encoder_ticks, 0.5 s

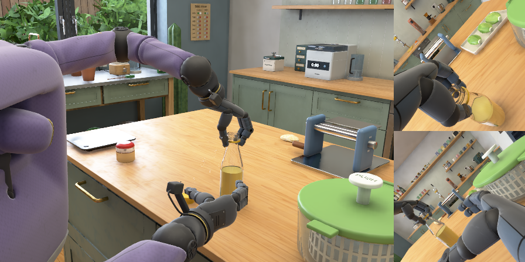R joints 58 10 -82 75 -129 -5 -86, 498 165 133, -23 97 -5, 97 23 0, 83, tips 17 -12 104, 26 92 106, 7 92 106. L joints 110 60 -111 107 58 -76 87, 532 373 174, -1 0 -100, -83 -56 1, 23, tips 16 -20 105, 26 -59 106, 7 -59 106. Torso joints 413. Camera 530 -578 480, -9 95 -29, 100 9 1
2713,2157,1111,2905,581,1988,1065,83,17,-12,104,26,92,106,7,92,106,3296,2734,782,3268,2712,1181,3035,23,16,-20,105,26,-59,106,7,-59,106,413

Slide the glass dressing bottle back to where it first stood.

2714,2157,1111,2905,581,1988,1065,83,17,-12,104,26,93,106,7,93,106,3293,2735,783,3265,2717,1186,3034,30,17,-16,105,26,-64,106,7,-64,106,413
